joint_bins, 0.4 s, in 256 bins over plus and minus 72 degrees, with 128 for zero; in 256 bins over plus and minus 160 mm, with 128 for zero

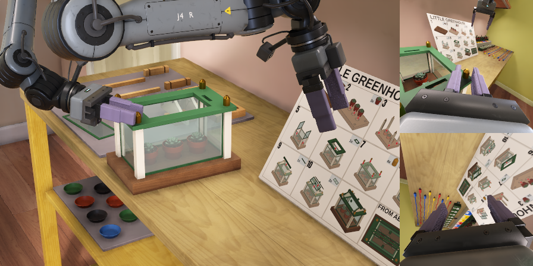R joints -13 20 -15 113 22 -81 34, 405 -304 262, 32 -22 -92, 56 83 0, 94. L joints -26 10 -76 59 61 39 -157, 87 -32 172, 85 -51 -13, -52 -85 0, 26. Torso joints 726. Base. Camera -17 -1251 688, 18 89 -42, 98 -20 0

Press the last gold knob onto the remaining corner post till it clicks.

128 128 128 128 128 128 128 255 129 133 123 139 128 121 123 72 128 128 128 128
